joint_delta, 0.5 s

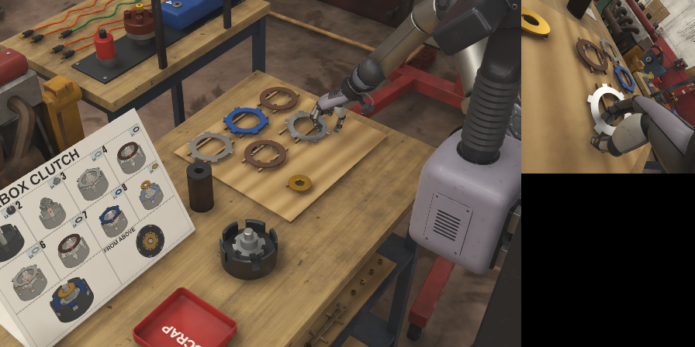R joints 134 36 -7 100 59 -14 -117, 507 -289 867, -1 -1 -100, 90 43 -1, 28, tips 13 19 104, 20 60 105, 6 60 105, -8 34 56. Torso joints 773. Base. Camera -187 890 1938, 45 -59 -67, -79 -61 0

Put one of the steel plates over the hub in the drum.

R489501508493500502500499t500500500i500500500m499499500r500500500 B500500500
